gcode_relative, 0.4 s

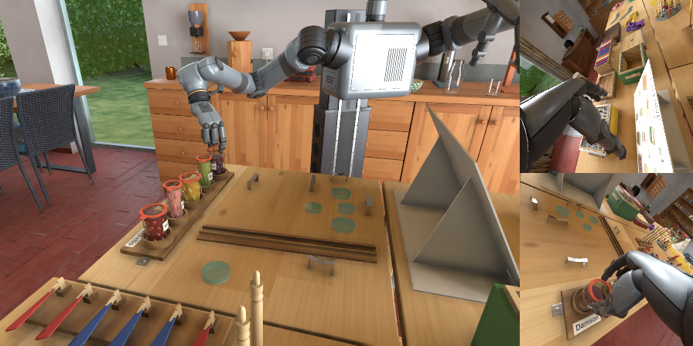R 184 -574 116, 0 0 -100, 97 26 0, 29, tips 17 12 124, 26 72 125, 6 43 73, -13 40 65. L 588 -44 384, 0 0 -100, -100 0 0, 96, tips 17 13 122, 29 -106 123, 6 -107 125, -18 -107 121. Base. Camera 1136 -673 458, -88 22 -41, 25 97 0

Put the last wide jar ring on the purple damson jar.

T1 G91 G1 X0.0 Y0.5 Z-5.8 A0.0 B0.0 C0.0 S27.9
